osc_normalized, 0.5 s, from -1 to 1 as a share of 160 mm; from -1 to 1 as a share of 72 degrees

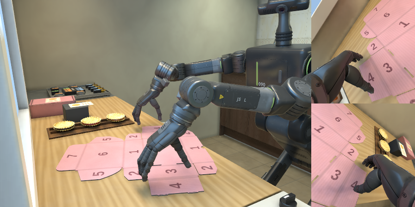R 568 -226 889, -14 2 -99, 92 -37 -14, 78, tips 15 0 124, 21 93 126, 4 93 125, -12 94 122, -27 91 108. L 720 184 891, -12 8 -99, -92 37 14, 96, tips 15 12 123, 21 -106 124, 4 -106 125, -13 -107 122, -28 -104 102. Base. Camera 1018 707 1223, -45 -86 -24, -88 47 -3

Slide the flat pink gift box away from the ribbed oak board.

[-0.013, 0.008, -0.194, -0.004, 0.003, 0.023, -0.63, 0.000, 0.000, 0.000, 0.000, 0.000, 0.000, 0.000, 0.000, 0.000, 0.000, 0.000, 0.000, 0.000, 0.000, 0.000, -0.102, 0.026, -0.190, 0.000, -0.002, 0.029, -1.00, 0.000, 0.000, 0.000, 0.000, 0.000, 0.000, 0.000, 0.000, 0.000, 0.000, 0.000, 0.000, 0.000, 0.000, 0.000, 0.000, 0.000, 0.000]
